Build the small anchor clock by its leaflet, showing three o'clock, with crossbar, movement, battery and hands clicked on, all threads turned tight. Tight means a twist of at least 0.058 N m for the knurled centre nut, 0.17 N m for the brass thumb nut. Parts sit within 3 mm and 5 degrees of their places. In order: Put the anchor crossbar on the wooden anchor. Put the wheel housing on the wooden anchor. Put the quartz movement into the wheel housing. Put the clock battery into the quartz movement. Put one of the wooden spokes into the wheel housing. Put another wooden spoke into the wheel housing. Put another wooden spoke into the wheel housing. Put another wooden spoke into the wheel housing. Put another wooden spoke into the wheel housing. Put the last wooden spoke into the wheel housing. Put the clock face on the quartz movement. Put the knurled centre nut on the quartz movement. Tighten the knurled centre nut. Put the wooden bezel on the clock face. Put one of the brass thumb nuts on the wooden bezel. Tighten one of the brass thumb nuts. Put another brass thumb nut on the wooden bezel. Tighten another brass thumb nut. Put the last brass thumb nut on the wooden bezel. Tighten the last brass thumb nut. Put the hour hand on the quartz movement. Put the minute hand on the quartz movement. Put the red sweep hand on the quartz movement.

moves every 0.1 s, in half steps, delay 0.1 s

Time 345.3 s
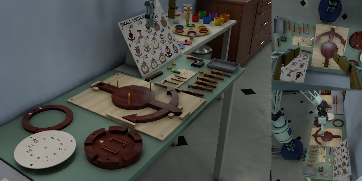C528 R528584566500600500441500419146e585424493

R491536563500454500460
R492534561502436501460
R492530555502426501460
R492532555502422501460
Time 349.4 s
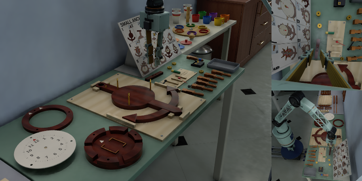C528 R523643602500600500573500432032e572483526

R502550501
R500550500
R501542498
R501532498
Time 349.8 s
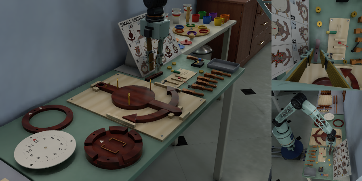C528 R524653602500600500574500432032e570488530

R503524499
R500518500
R500516500
hold
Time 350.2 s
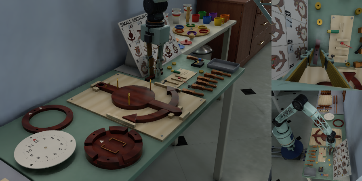C528 R524659602500600500573500432032e569491532

hold
hold
R499500502500500500468
hold
